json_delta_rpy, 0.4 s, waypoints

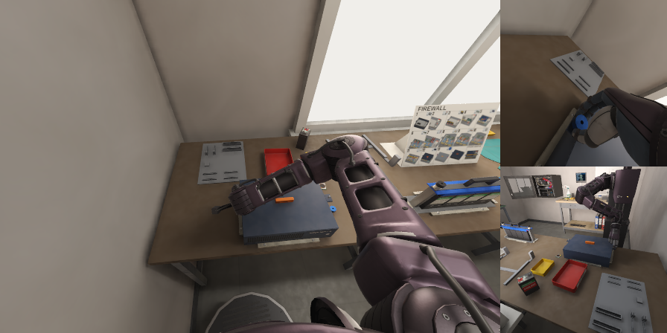R 457 -42 102, -1 1 -100, 100 -6 -1, 18, tips 12 24 104, 20 55 105, 5 55 105, -8 33 51, -17 33 46. Base. Head -12 48. Camera 128 -19 670, 65 -14 -74, -21 -98 0

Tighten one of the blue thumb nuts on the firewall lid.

{"arm": {"position": {"x": 1.1, "y": -0.1, "z": 0.3}, "rotation": {"roll": -0.8, "pitch": -0.4, "yaw": -51.2}, "grip": 0.04, "thumb": {"thumb_x": 2.2, "thumb_y": 12.4, "thumb_z": -3.5}, "index": {"index_x": -1.3, "index_y": -6.4, "index_z": -1.7}, "middle": {"middle_x": -0.4, "middle_y": -5.6, "middle_z": -1.8}, "ring": {"ring_x": 0.0, "ring_y": 0.0, "ring_z": -1.6}, "little": {"little_x": 0.0, "little_y": 1.0, "little_z": -2.3}}, "base": {"forward": -0.1, "left": -0.1, "turn_left": 0.0}}
